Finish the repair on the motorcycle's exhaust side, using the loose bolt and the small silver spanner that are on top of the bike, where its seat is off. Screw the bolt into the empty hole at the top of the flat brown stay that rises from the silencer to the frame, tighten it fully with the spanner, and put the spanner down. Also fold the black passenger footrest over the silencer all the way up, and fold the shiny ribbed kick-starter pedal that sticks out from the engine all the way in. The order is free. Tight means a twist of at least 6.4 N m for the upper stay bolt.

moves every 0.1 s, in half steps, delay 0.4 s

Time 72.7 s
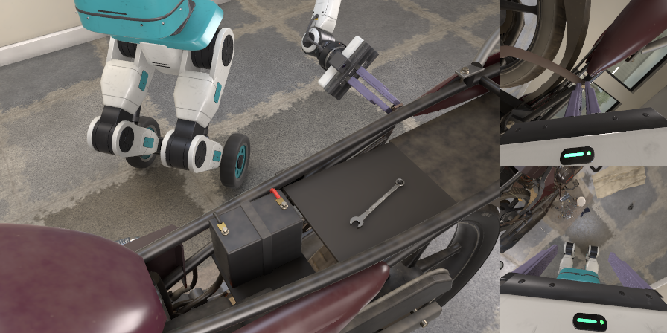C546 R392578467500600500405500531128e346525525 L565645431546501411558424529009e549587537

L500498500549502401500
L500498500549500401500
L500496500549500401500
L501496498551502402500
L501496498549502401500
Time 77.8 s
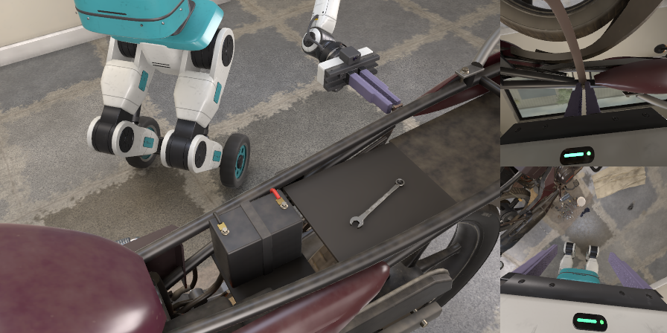C546 R392578467500600500405500531128e346525525 L565645431546500411589500546009e547593544

L500500500551500402500e502480475
L500500500549500401500
L502498501549500401500
L502498501551500402500
L502498501551500402500
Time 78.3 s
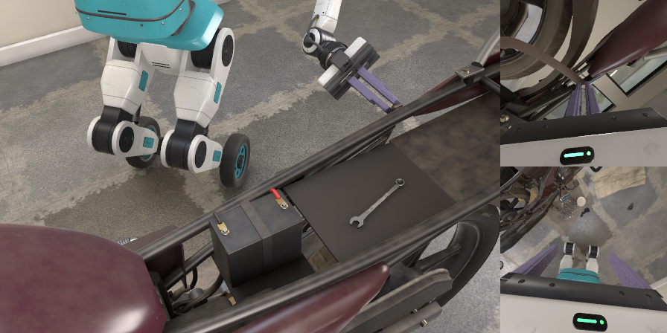C546 R392578467500600500405500531128e346525525 L565645431545501411565431532009e549586536

L502498501550500400500
L502498501550500400500
L502496501549500401500
L502496501549502401500e498492488
L500496500549502401500
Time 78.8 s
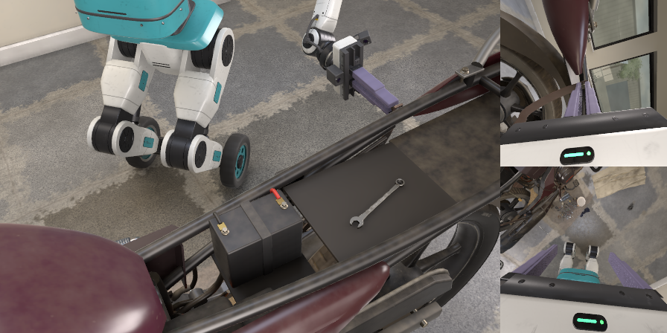C546 R392578467500600500405500531128e346525525 L565646431546501411480403488009e549581529

L500496500549500401500
L500496500549500401500
L500496500550502400500
L500496500550502400500
L498496499549502401500
